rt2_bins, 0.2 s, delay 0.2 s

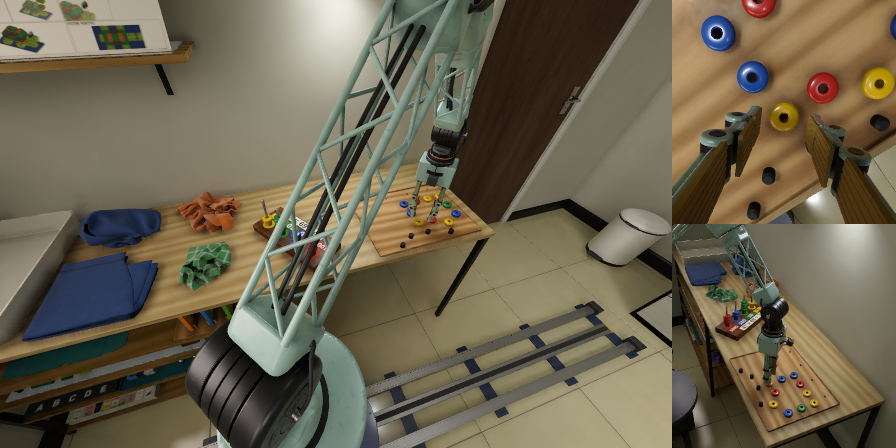R -607 -473 68, 0 0 -100, -70 71 0, 54. Base. Head -108 44. Camera -45 132 727, -22 -69 -69, -95 31 0

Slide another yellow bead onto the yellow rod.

0 128 128 115 128 128 128 177 128 128 128 128 128
